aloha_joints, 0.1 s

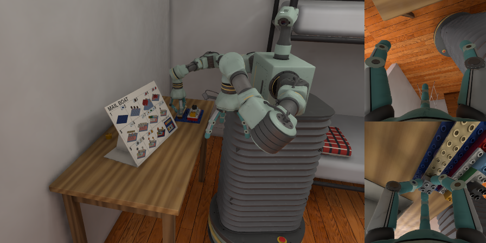R joints 75 58 -86 103 116 -103 -89, 455 -331 55, -6 2 -100, -97 24 6, 24, tips 0 -14 143, 20 10 145, -21 11 145. L joints 87 63 -56 140 -124 144 -67, 298 288 258, 0 0 -100, 0 -100 0, 142, tips 0 82 147, 71 -41 147, -71 -41 147. Torso joints 253. Base. Camera 494 1139 714, -4 -89 -44, -100 3 2
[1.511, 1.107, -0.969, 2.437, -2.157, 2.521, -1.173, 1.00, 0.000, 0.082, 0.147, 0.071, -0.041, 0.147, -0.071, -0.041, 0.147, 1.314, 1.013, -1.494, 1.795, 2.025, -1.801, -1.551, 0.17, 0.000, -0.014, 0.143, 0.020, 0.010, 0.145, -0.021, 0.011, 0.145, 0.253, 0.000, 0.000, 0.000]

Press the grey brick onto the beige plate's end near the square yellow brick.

[1.514, 1.103, -0.972, 2.435, -2.158, 2.524, -1.174, 1.00, 0.000, 0.082, 0.147, 0.071, -0.041, 0.147, -0.071, -0.041, 0.147, 1.290, 1.010, -1.497, 1.788, 2.001, -1.783, -1.561, 0.05, 0.000, 0.001, 0.135, -0.008, -0.005, 0.128, 0.006, -0.003, 0.129, 0.253, 0.000, 0.000, 0.000]
